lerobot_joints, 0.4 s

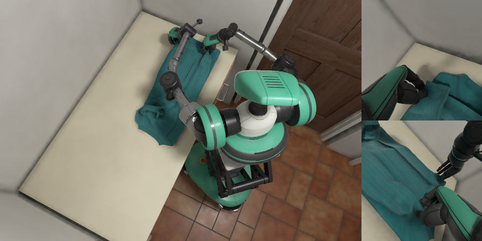R joints 72 22 -59 78 73 -69 -20, 587 6 873, -2 -1 -100, 43 90 -1, 3, tips 16 39 124, 22 58 125, 4 57 125, -13 54 122, -28 56 109. L joints 86 21 -76 60 41 -77 68, 711 159 875, -1 0 -100, -89 -46 2, 0, tips 16 -39 125, 19 -55 126, 7 -52 127, -13 -49 122, -28 -51 110. Torso joints 211. Base. Camera -262 439 2187, 34 -11 -93, -27 -96 2
{"right_j1.pos": 72.3, "right_j2.pos": 21.8, "right_j3.pos": -58.7, "right_j4.pos": 77.6, "right_j5.pos": 73.0, "right_j6.pos": -68.5, "right_j7.pos": -19.9, "right_grip.pos": 4, "right_thumb_x.pos": 15.7, "right_thumb_y.pos": 39.3, "right_thumb_z.pos": 124.2, "right_index_x.pos": 21.6, "right_index_y.pos": 58.1, "right_index_z.pos": 125.0, "right_middle_x.pos": 4.1, "right_middle_y.pos": 57.2, "right_middle_z.pos": 125.2, "right_ring_x.pos": -12.8, "right_ring_y.pos": 53.9, "right_ring_z.pos": 122.2, "right_little_x.pos": -27.8, "right_little_y.pos": 55.6, "right_little_z.pos": 109.4, "left_j1.pos": 86.3, "left_j2.pos": 20.9, "left_j3.pos": -75.7, "left_j4.pos": 59.6, "left_j5.pos": 41.4, "left_j6.pos": -77.0, "left_j7.pos": 67.9, "left_grip.pos": 0, "left_thumb_x.pos": 15.7, "left_thumb_y.pos": -38.8, "left_thumb_z.pos": 125.5, "left_index_x.pos": 18.9, "left_index_y.pos": -54.5, "left_index_z.pos": 125.6, "left_middle_x.pos": 6.8, "left_middle_y.pos": -52.5, "left_middle_z.pos": 126.8, "left_ring_x.pos": -12.9, "left_ring_y.pos": -49.5, "left_ring_z.pos": 121.9, "left_little_x.pos": -28.2, "left_little_y.pos": -51.2, "left_little_z.pos": 109.8, "t1.pos": 211.2, "forward.pos": 0.0, "left.pos": 0.0, "turn_left.pos": 0.0}

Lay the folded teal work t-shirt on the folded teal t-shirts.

{"right_j1.pos": 71.5, "right_j2.pos": 22.2, "right_j3.pos": -58.9, "right_j4.pos": 78.0, "right_j5.pos": 72.7, "right_j6.pos": -68.0, "right_j7.pos": -20.1, "right_grip.pos": 53, "right_thumb_x.pos": 14.7, "right_thumb_y.pos": 14.3, "right_thumb_z.pos": 123.9, "right_index_x.pos": 21.1, "right_index_y.pos": 78.3, "right_index_z.pos": 125.1, "right_middle_x.pos": 4.1, "right_middle_y.pos": 77.7, "right_middle_z.pos": 124.9, "right_ring_x.pos": -12.7, "right_ring_y.pos": 78.2, "right_ring_z.pos": 121.8, "right_little_x.pos": -27.7, "right_little_y.pos": 77.6, "right_little_z.pos": 109.9, "left_j1.pos": 85.9, "left_j2.pos": 20.6, "left_j3.pos": -76.0, "left_j4.pos": 59.0, "left_j5.pos": 41.0, "left_j6.pos": -76.6, "left_j7.pos": 67.8, "left_grip.pos": 49, "left_thumb_x.pos": 14.8, "left_thumb_y.pos": -15.4, "left_thumb_z.pos": 124.0, "left_index_x.pos": 21.3, "left_index_y.pos": -77.7, "left_index_z.pos": 125.5, "left_middle_x.pos": 4.0, "left_middle_y.pos": -74.9, "left_middle_z.pos": 125.3, "left_ring_x.pos": -12.4, "left_ring_y.pos": -74.4, "left_ring_z.pos": 121.4, "left_little_x.pos": -27.5, "left_little_y.pos": -77.7, "left_little_z.pos": 109.5, "t1.pos": 211.2, "forward.pos": 0.1, "left.pos": -0.1, "turn_left.pos": 0.0}
